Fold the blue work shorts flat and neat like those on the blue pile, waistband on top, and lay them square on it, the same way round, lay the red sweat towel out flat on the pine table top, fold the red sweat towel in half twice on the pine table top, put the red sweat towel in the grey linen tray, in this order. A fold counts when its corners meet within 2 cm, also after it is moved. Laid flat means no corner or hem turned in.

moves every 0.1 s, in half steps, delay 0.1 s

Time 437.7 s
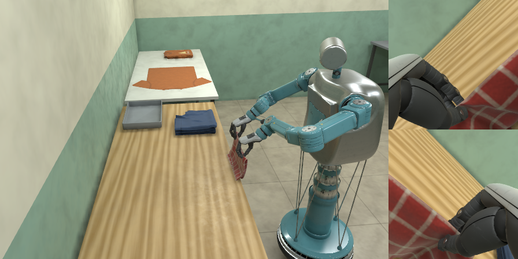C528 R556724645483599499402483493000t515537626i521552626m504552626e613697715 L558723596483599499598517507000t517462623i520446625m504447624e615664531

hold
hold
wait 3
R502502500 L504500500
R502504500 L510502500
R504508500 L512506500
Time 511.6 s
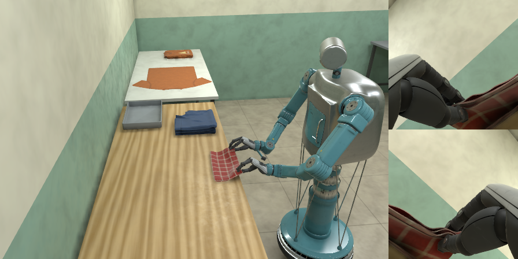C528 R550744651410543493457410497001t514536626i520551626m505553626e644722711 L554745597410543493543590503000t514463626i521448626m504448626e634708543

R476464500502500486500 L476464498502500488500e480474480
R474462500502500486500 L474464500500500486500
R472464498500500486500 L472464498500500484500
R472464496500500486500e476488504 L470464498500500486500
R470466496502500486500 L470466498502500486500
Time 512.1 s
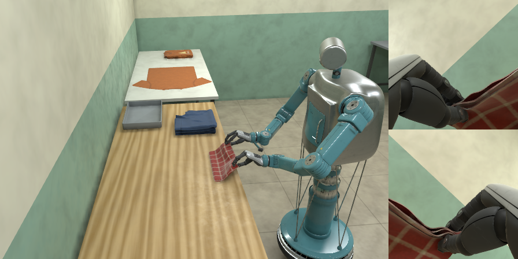C528 R543735650416554494446416496001t514536626i520551626m505553626e640720712 L548735596416554494554584504000t514463626i521448626m504448626e629701538

R470470498502498486500 L470470500502500486500
R472472498500498488500 L470472498500500488500
R474474498500500490500 L472474498500500490500
R474478498500502490500 L476478498500500490500
R476482498500500490500 L478482498502500492500
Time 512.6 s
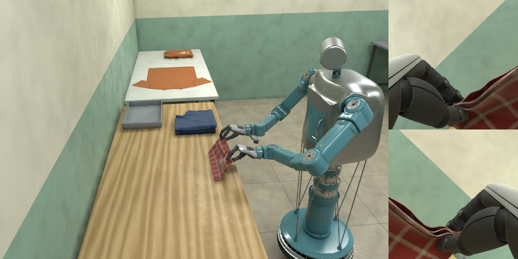C528 R536728649423564494437423495001t514536626i520551626m505553626e633716711 L540728596423564494564577505000t514463626i521448626m504448626e625696537

R482486498500500492500 L482486498502500494500
R490492500 L490492500500500496500
hold
L500500500
Le496492498
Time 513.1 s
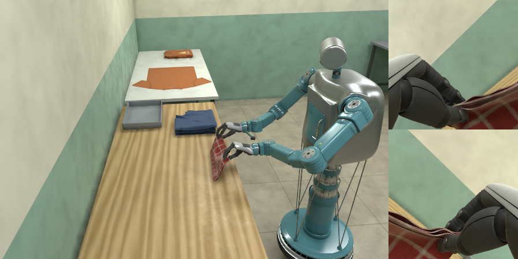C528 R533726649426567494433426495001t514536626i520551626m505552626e630715711 L537726596426567494567574505000t514463626i521448626m504448626e624694537

hold
hold
hold
hold
R496490500 L496490500
R490478500502500498500 L490478500500500498500
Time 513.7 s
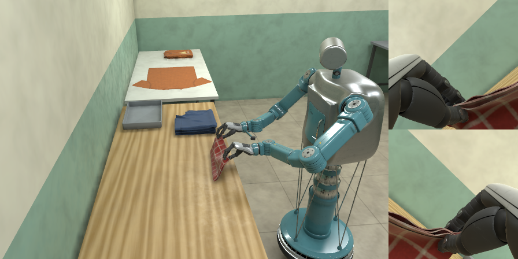C528 R533726649426567494433426495001t514536626i520551626m505552626e630715711 L537726596426567494567574505000t514463626i521448626m504448626e623693537

R486470500502500496500 L486470498500500496500
R484468500500500496500 L484468498500500496500
R482464498 L482464498
R480460498500500498500e472478500 L480460500500500498500
R478458498500500496500 L478458498
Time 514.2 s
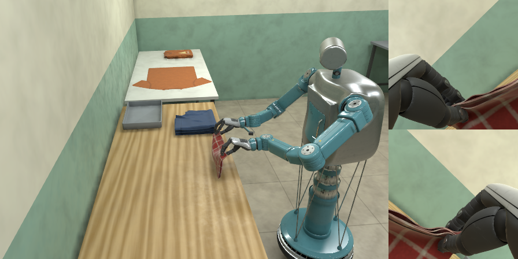C528 R528717649428569494431427495001t514536626i520551626m505552626e624710711 L533717595428569494569572505000t514463626i521448626m504448626e621688536

R476456498 L476456500500500498500
R472454498 L472454498e484468502
R470450498 L470450498e482464502
R468450500 L468450498
R468450498 L466450498500502498500
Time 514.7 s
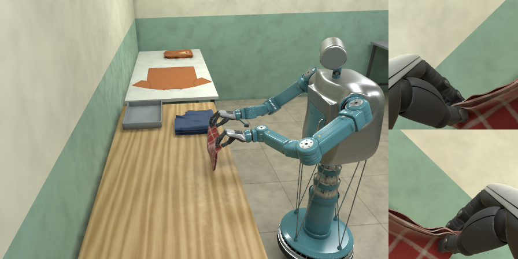C528 R521704648429570495430429495001t514536626i520551626m505552626e616704709 L525704595429570494569572505000t514463626i521448626m504448626e616681537

R466448498 L466448498
R466448498500500498500 L466448498
R464448498 L464450498
R464450496e468460488 L462450498
R464452496 L464452498e484466516
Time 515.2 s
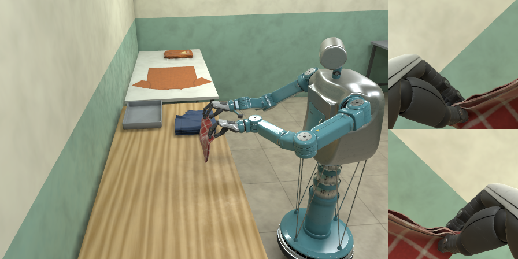C528 R512690648429571495430429495001t514536626i520551626m505552626e608694705 L516691594429570495570571505000t514463626i521448626m504448626e612673540

R464454498 L464454498e486466516
R466456498 L466456496500500500500e486470518
R466460498 L466460498
R466462498 L466462498
R468466498 L470464498
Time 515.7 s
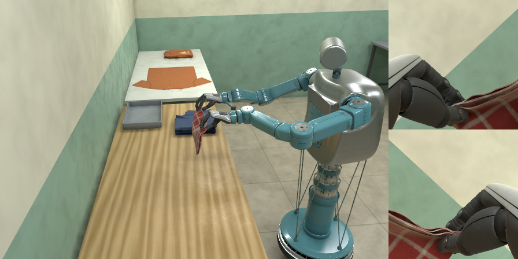C528 R502679647429571495430429495001t514536626i520551626m505552626e602684700 L506679593429571495571571505000t514463626i521448626m504448626e609665545

R472468498 L472468496
R476472500 L474472498
R478476500 L478476498
R482480500 L482482500
R490488498 L490488500
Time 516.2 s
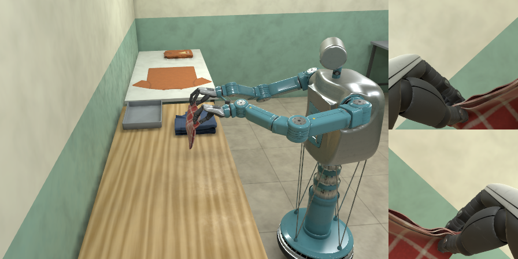C528 R495671647429571495430429495001t514536626i520551626m505552626e599677695 L499671593429571495570571505000t514463626i521448626m504448626e607661550

hold
L500500500
hold
hold
L500500500
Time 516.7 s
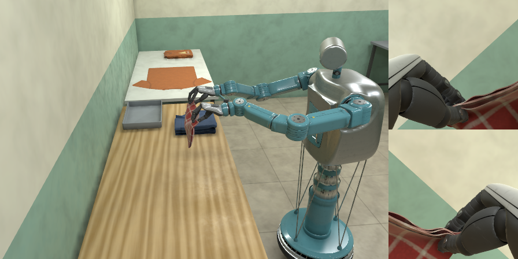C528 R494670646429571495430429495001t514536626i520551626m505552626e599677695 L498670593429571495570571505000t514463626i521448626m504448626e607661550

hold
hold
hold
hold
hold
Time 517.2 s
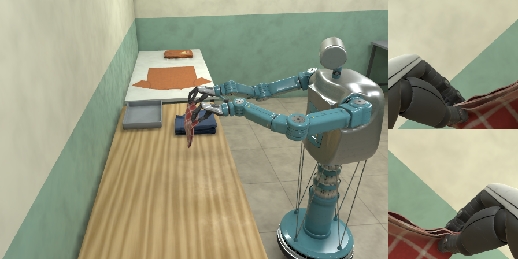C528 R494670646429571495430429495001t514536626i520551626m505552626e599677695 L498670593429571495570571505000t514463626i521448626m504448626e607661550

hold
B501499500
B502495500
B504489500
B507483500
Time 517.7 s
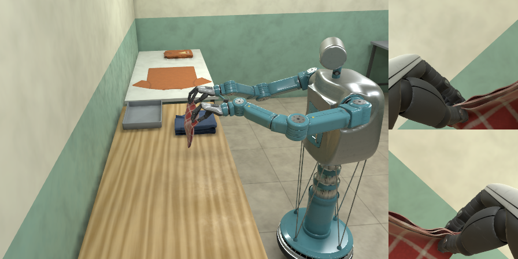C528 R493670647429571495430429495001t514536626i520551626m505552626e597677697 L497670594429570495570571505000t514463626i521448626m504448626e605661552

B509478500
B511473500
B512468500
B514464500
B516459500
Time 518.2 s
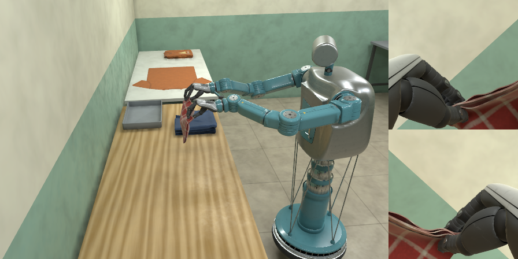C528 R486670662429571495430429495001t514536626i520551626m505552626e590677713 L491670608429571495570571505000t514463626i521448626m504448626e598661568

B518455500
B520451500
B521447500
B522444500
B523442500
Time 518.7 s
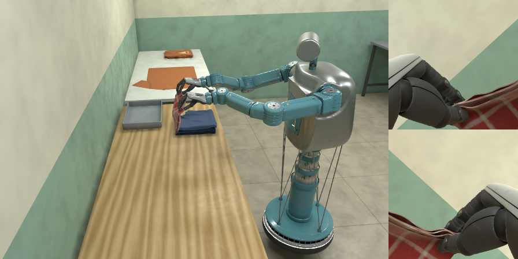C528 R474670688429571495430429495001t514536626i520551626m505552626e577677740 L478670635429571495570571505000t514463626i521448626m504448626e585661595

B524439500
B525437500
B526436500
B526435500
B526434500
